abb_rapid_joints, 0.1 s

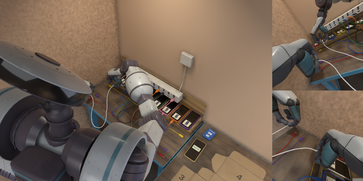R joints 59 -2 -50 60 58 -65 -32, 723 246 68, -8 5 -100, 29 96 3, 0, tips 24 45 134, 27 70 136, 9 56 79. L joints 1 23 11 119 36 -56 -8, 572 343 79, 29 -10 -95, -94 17 -30, 0, tips 24 -47 133, 28 -66 135, 9 -54 89. Torso joints 554. Base. Camera -217 -361 1177, 62 29 -72, 41 -91 -1
T_ROB_R: MoveAbsJ [58.7,-1.7,-49.8,60.5,58.3,-65.1,-32.4], vmax, fine, tool0;
T_ROB_R: g_MoveTo 0.0;
T_ROB_R: Set_thumb [24.1,44.8,133.5];
T_ROB_R: Set_index [27.3,69.9,136.1];
T_ROB_R: Set_middle [8.7,56.2,79.1];
T_ROB_L: MoveAbsJ [0.5,23.4,10.7,118.5,36.5,-56.4,-8.5], vmax, fine, tool0;
T_ROB_L: g_MoveTo 0.0;
T_ROB_L: Set_thumb [24.3,-46.6,132.5];
T_ROB_L: Set_index [27.7,-65.8,135.0];
T_ROB_L: Set_middle [8.6,-54.3,88.5];
Set_torso [553.9];
Set_base [0.0,0.0,0.0];

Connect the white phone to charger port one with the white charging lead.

T_ROB_R: MoveAbsJ [61.5,-2.2,-53.6,52.0,66.4,-61.0,-37.1], vmax, fine, tool0;
T_ROB_R: Set_thumb [27.8,67.1,120.2];
T_ROB_R: Set_index [32.1,47.9,120.1];
T_ROB_R: Set_middle [8.7,56.2,79.0];
T_ROB_L: MoveAbsJ [0.4,23.4,10.7,118.6,36.7,-56.4,-8.5], vmax, fine, tool0;
T_ROB_L: g_MoveTo 0.1;
T_ROB_L: Set_thumb [24.9,-49.4,131.2];
T_ROB_L: Set_index [28.6,-63.2,133.3];
T_ROB_L: Set_middle [8.6,-54.2,89.0];
Set_base [0.0,-0.1,0.0];
